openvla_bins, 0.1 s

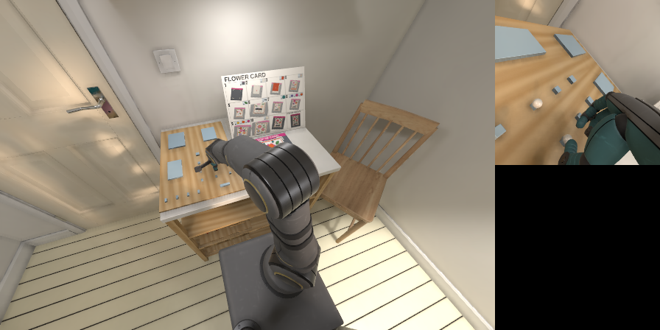R -146 2 718, -1 62 78, -39 -72 57, 11, tips 14 23 91, 14 56 92, 5 37 62. Base. Head -18 50. Camera 578, 0 -64 -77

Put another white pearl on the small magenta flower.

128 129 129 129 128 128 36 128 128 128 128 128 128 128 128 128 128 128 128 128 128
